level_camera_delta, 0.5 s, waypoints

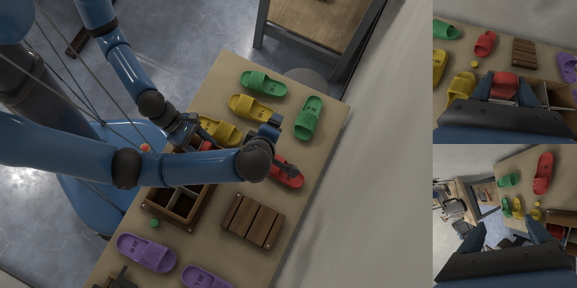R 140 1037 375, 27 76 58, -34 65 -68, 84. L -27 1227 389, 67 62 -40, -47 -6 -88, 51. Base. Camera 1367, 0 95 32, 100 0 0

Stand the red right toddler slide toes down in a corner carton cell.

R500500500 L498497501497499498493 B500500500
